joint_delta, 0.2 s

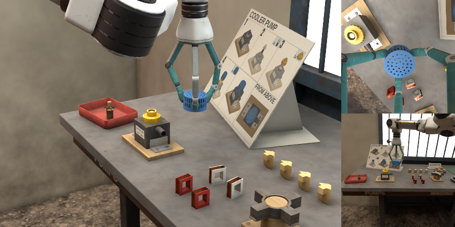R joints 45 58 -54 115 67 -95 116, 504 -316 138, 1 0 -100, 38 -92 0, 48, tips 0 -28 198, 27 17 199, -27 17 199. Torso joints 487. Camera -301 -1288 609, 56 74 -37, 80 -60 0

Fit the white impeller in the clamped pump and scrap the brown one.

R488470487584485464601485t500542483i446467470m554467470
